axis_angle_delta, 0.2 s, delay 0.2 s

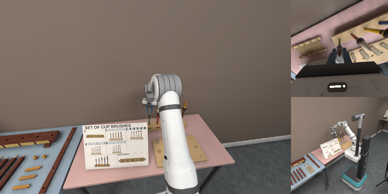R 675 -49 205, -1 1 -100, -38 -92 0, 21. Base. Camera 10 131 819, 81 -18 -56, -22 -98 0

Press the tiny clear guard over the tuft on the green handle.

position: 0.0 0.0 -0.9; gripper: 0.0
base: 0.0 0.0 0.0
